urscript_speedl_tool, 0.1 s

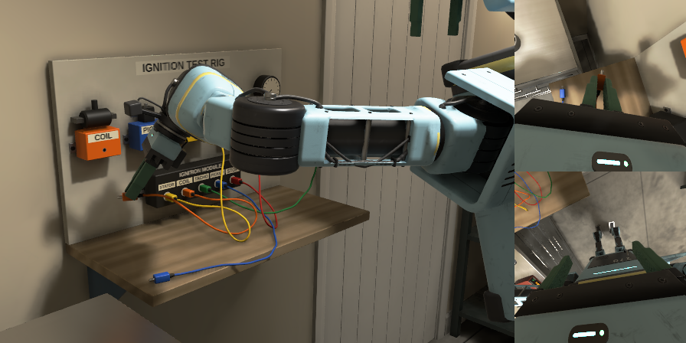R 365 29 1207, 0 100 0, 81 0 58, 110. L -228 312 1000, -55 83 -15, -25 1 97, 12. Camera 1383, 0 26 96, 100 0 0

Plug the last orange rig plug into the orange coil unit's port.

speedl(in_tool([0.000, 0.000, 0.000, 0.00, 0.00, 0.00]), a=5) # right
rq_move(0) # right
speedl(in_tool([0.039, 0.004, -0.067, -0.42, -0.06, 0.54]), a=5) # left
rq_move(254) # left
